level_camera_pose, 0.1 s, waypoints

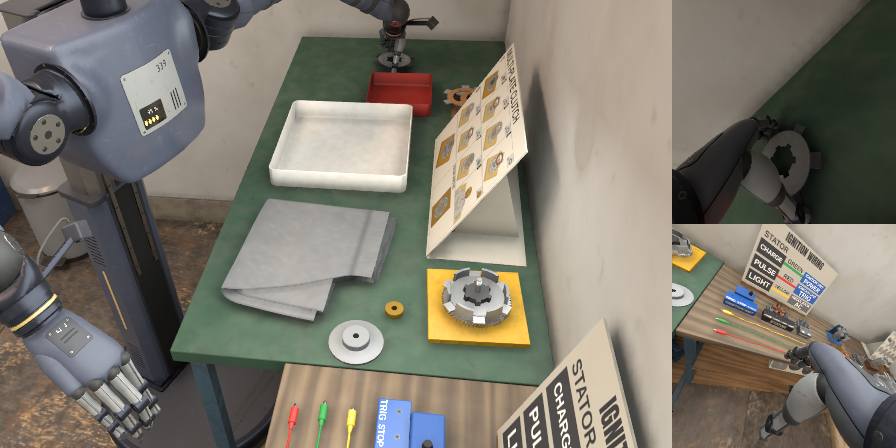R -298 653 444, 0 100 0, 87 0 -49, 96, tips 15 -12 123, 21 106 124, 4 106 125, -13 107 122, -28 104 102. L 145 843 1707, -10 100 2, -13 1 -99, 96, tips 16 20 119, 21 -117 117, 4 -116 120, -12 -112 119, -28 -108 100. Camera 1705, -2 65 76, 100 4 0
R425663361500600500587500451096t500500500i500500500m500500500r500500500l500500500 L536711677490600502487501401096t500500500i500500500m500500500r500500500l500500500

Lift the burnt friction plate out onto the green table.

L536712677490600503487502401096t499501499i500499499m500499499r500499500l500499500
